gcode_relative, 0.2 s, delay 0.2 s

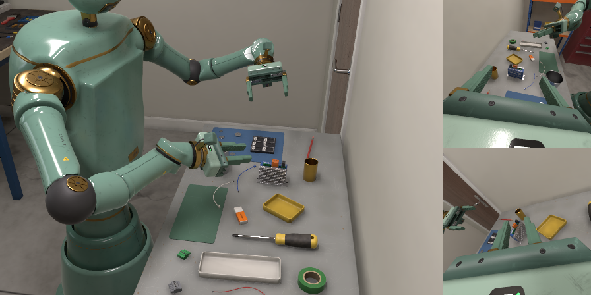R 502 -37 179, 71 67 -22, 58 -73 -36, 30. L 492 278 208, 32 -88 -35, -95 -27 -18, 100. Base. Camera 761 -1002 801, -27 81 -52, 95 31 0

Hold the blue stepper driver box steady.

T1 G91 G1 X13.7 Y29.3 Z-5.9 A-7.3 B7.8 C-5.3 S30.5
T2 G91 G1 X12.0 Y-17.3 Z-23.0 A-0.1 B2.4 C-2.4 S100.0
